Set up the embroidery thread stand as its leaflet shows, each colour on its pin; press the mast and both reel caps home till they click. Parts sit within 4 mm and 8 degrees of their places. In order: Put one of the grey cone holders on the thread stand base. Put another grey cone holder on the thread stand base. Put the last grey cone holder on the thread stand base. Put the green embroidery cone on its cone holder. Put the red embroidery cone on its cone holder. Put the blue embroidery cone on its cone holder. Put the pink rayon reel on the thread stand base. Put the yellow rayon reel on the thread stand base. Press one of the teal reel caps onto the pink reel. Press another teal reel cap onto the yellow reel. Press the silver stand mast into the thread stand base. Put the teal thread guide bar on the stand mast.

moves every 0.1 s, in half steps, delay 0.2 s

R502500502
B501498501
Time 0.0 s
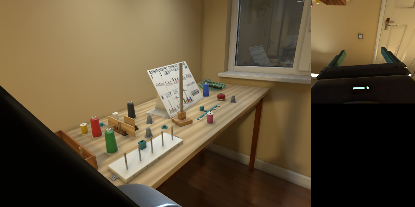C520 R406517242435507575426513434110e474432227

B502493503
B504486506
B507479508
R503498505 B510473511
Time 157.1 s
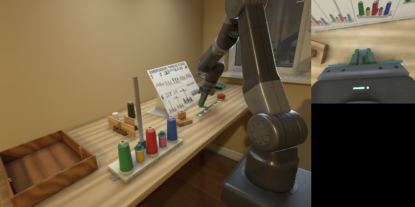C520 R559591498474594523566500575024e577472413

R463440417500500500500
R461444417
R461444417500502500500
R461446419
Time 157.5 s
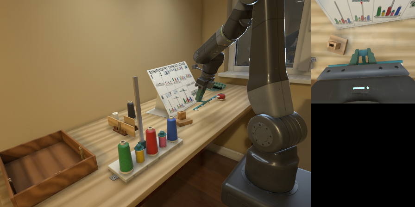C520 R551577481474594523566499575024e581466391

R458446420
R457450426
R460452435
R459456441498500500500
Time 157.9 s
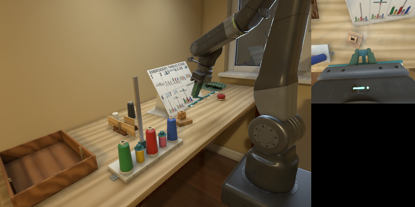C520 R542565463475594524567499574024e590464374

R459458443
R458458447
R458458448500502502500
R455460452
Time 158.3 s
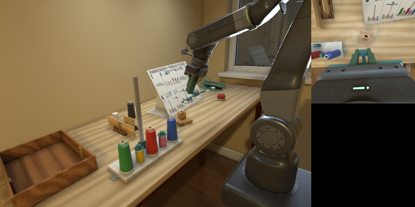C520 R533556450476594524567499574024e599465367

R453460452
R451458453
R451458453
R447458455498500500500
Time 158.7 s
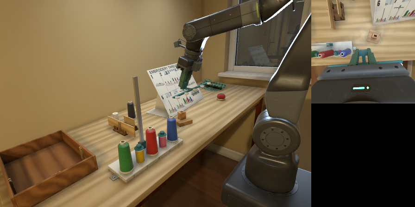C520 R524547439475594524568499573024e605466366

R443456454
R435452453
R431450450500502502500
R427448450
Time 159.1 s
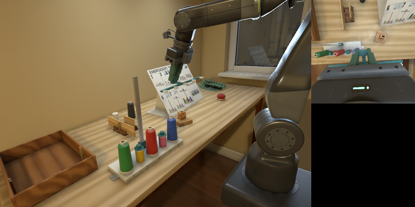C520 R512537429476594524569499573024e604466371

R423446449
R420448446
R422454447
R429468452
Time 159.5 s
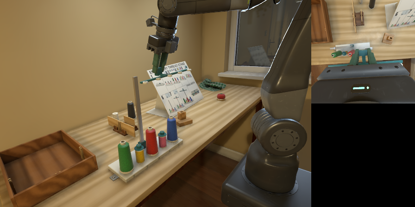C520 R496525418476594524569499572024e595465375

R438482459
R460500473500502500500
R482514487
R496518497
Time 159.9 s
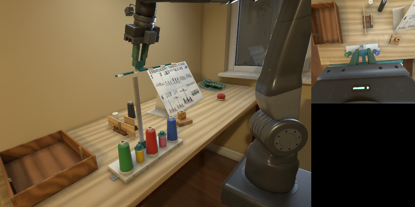C520 R481520407476594524569499572024e585465376

R502512500
R502506500
hold
hold
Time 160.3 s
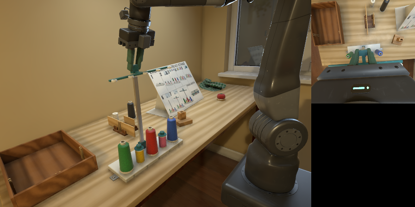C520 R480523407476594525570499571024e584465376

hold
hold
hold
R504500503
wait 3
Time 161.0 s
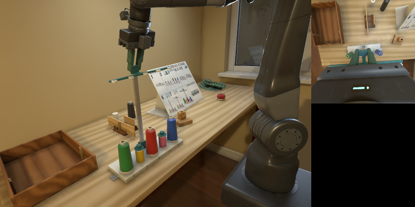C520 R480523407476594525570499571024e584465376

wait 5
R500500500
R498504498498498500500
R497508495
R498508498
R502508500
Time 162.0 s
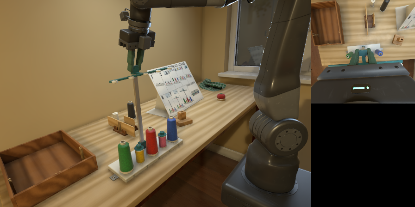C520 R479524406476594524569500572024e584465376

R502508500
R502510500500500502500
R500510500
R502510502
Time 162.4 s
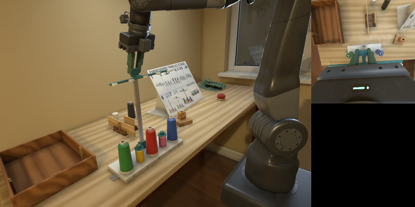C520 R479526406475594524569500572024e584465376

R502510500
R502510500
R500510500
R500512500
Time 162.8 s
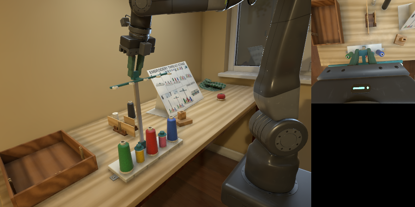C520 R479528406475594523569500572024e584465376

R502512500
R502510500
R502506500
hold
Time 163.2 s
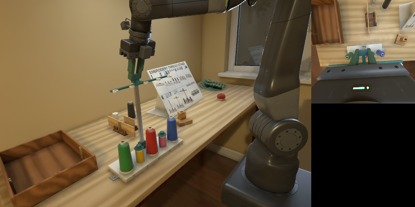C520 R479531406475594524569500572024e583465376

hold
R500500500500500500510
hold
hold
hold
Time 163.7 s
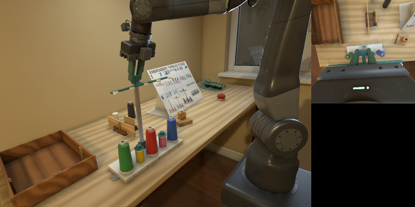C520 R479532406475594524569500572027e583465376

hold
hold
R502484502
R504468503
R507456509500502500500
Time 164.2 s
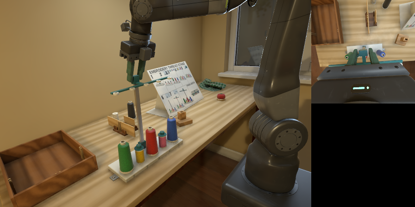C520 R479531406475594524569500572034e583465376

R513452520500504500540
R531456548500508500540
R549466573500512500540
R555476586500516500540
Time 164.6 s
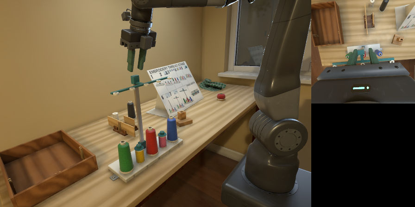C520 R482521411476594524571500570034e586464376

R557484586500516500540
R555492584500516498536
R555496584502518498500
R553496584502518500500
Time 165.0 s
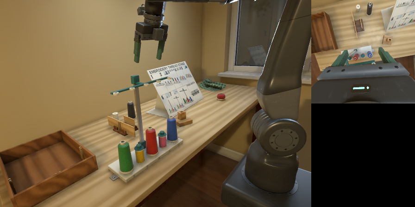C520 R494517430479594526579501561110e590464375

R553496582500516500500
R552496579500516498500
R550498577502514498500
R545498570502512500500
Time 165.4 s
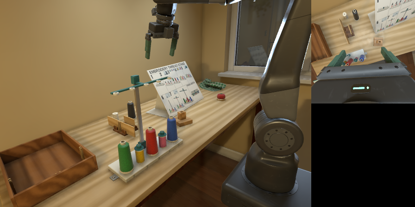C520 R506516448483594528586500551110e589464375

R541496561502510500500
R529498545
R518498527500504498500
R508498513
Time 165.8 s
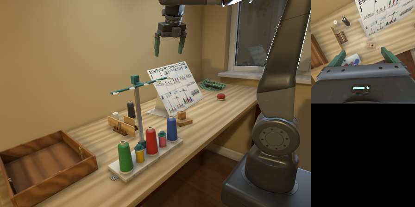C520 R514516461484594530589500545110e587464377

hold
hold
hold
R502500498
hold
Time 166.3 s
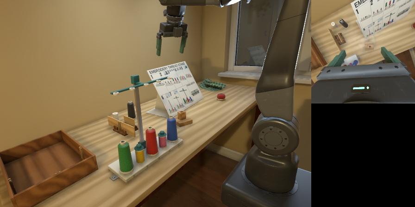C520 R515516463486594530590500544110e586465377

hold
hold
hold
hold
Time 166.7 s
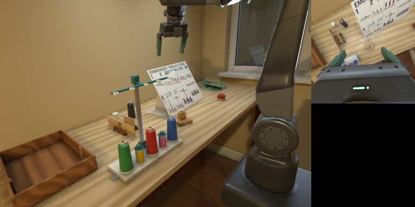C520 R515516463486594530590500544110e586464377

hold
hold
hold
hold
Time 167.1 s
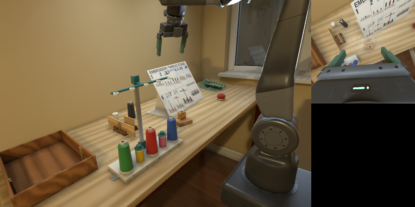C520 R515516463486594530590500544110e586464377

hold
hold
hold
hold
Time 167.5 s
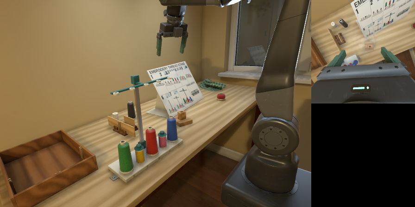C520 R515516463486594530590500544110e586464377

done
